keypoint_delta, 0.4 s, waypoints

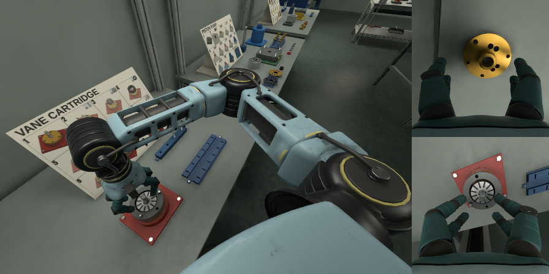R -178 425 160, 0 100 0, 75 0 67, 46, tips 18 -31 131, 19 31 131, -19 31 131, -19 -31 131. L -580 525 -182, 0 100 0, 18 0 98, 112, tips 18 66 131, 19 -66 132, -19 -66 132, -19 66 131. Base. Camera 572, 0 76 65, 100 0 0

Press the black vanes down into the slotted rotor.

R443526502518500493482500511t500499500i500500500m500500500r500500500 L499501500t500500500i500499500r500500500 B500500500
